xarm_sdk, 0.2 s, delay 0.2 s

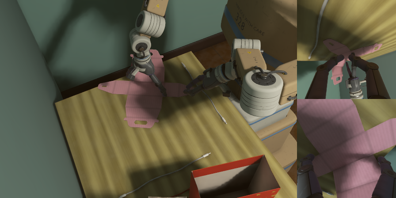R 476 -112 21, 0 0 -100, 48 -88 0, 126, tips 0 -89 137, 0 88 138. L 356 8 59, 53 -47 -70, 76 63 15, 10, tips 0 13 146, 0 -14 147. Base. Camera 740 626 960, -21 -57 -80, -90 43 -7
right.set_servo_cartesian([476.3, -112.5, 20.6, -179.9, 0.3, 28.8])
right.set_gripper_position(850)
right.move_thumb(0.0, -88.7, 137.5)
right.move_index(0.0, 88.0, 138.1)
left.set_servo_cartesian([356.3, 8.2, 59.0, 167.9, 43.9, 121.0])
left.set_gripper_position(71)
left.move_thumb(0.0, 13.4, 145.7)
left.move_index(0.0, -13.7, 147.0)
base.move(0.0, 0.0, 0.0)

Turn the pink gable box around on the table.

right.set_servo_cartesian([476.2, -112.5, 2.4, -179.9, 0.1, 26.6])
right.set_gripper_position(848)
right.move_thumb(0.0, -88.9, 137.0)
right.move_index(0.0, 88.1, 138.0)
left.set_servo_cartesian([356.0, 8.1, 59.1, 167.9, 43.9, 120.9])
left.move_thumb(0.0, 13.5, 145.8)
left.move_index(0.0, -13.7, 147.2)
base.move(0.0, -0.2, 0.0)
